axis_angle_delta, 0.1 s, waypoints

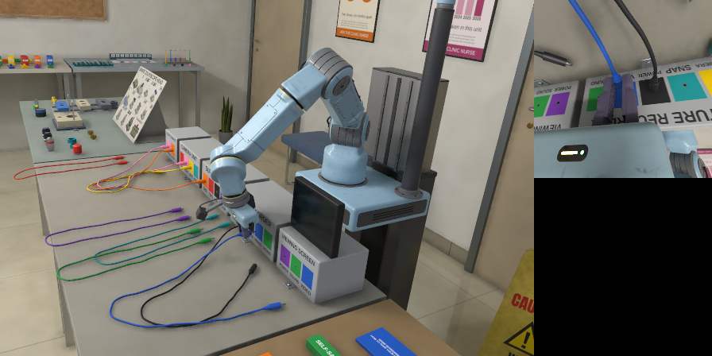R 524 180 58, -26 0 -97, 0 -100 0, 11. Base. Camera 1020 1116 630, -48 -80 -37, -87 49 7

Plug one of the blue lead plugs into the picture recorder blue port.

position: -0.7 0.1 -0.1; gripper: 0.0
base: 0.0 -0.1 0.0
